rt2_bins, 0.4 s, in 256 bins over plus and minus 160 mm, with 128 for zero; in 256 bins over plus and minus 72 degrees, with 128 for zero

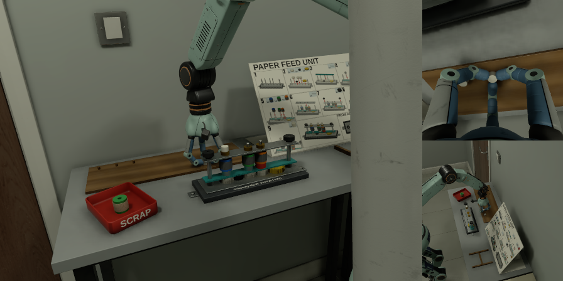R 544 130 12, 0 -1 -100, 68 73 -1, 14, tips 0 -15 133, 13 7 133, -13 7 133. Base. Camera -199 371 357, 89 -31 -34, -36 -93 -7

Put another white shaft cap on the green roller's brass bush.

0 128 128 134 128 128 128 255 128 135 124 120 123 122 137 123 122 128 128 128
